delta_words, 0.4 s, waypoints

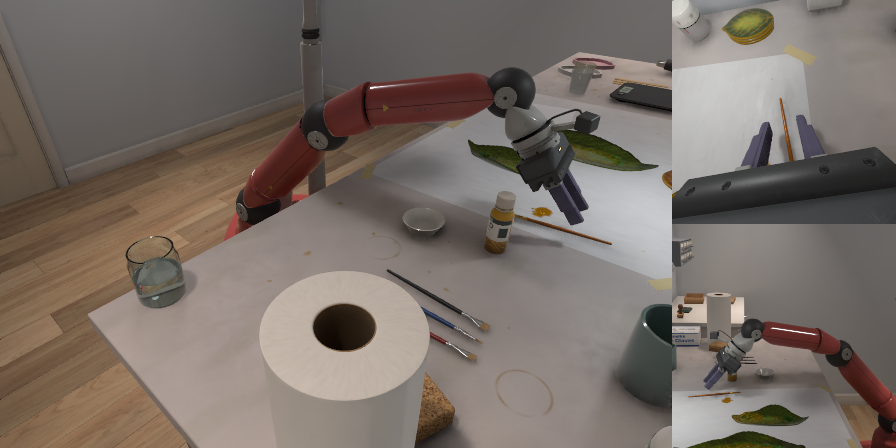R 389 404 619, 54 76 -36, -55 0 -83, 35. Camera 451, -1 57 82, 100 2 0

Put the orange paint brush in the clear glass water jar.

R right 9 down 32 near 4
